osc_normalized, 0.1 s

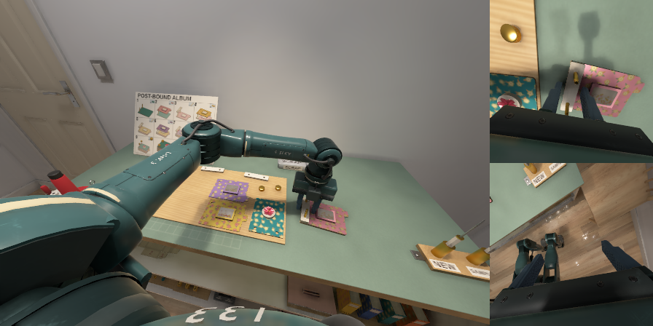R 304 -372 251, 0 0 -100, 0 -100 0, 110. L 503 36 22, 0 0 -100, 16 -99 0, 36. Base. Head 29 36. Camera 106 43 450, 71 39 -59, 49 -87 0

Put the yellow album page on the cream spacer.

[0.000, 0.000, 0.000, 0.000, 0.000, 0.000, -1.00, -0.004, 0.005, 0.083, 0.000, 0.000, 0.000, 0.35, 0.000, 0.000, 0.000, 0.000, 0.000]
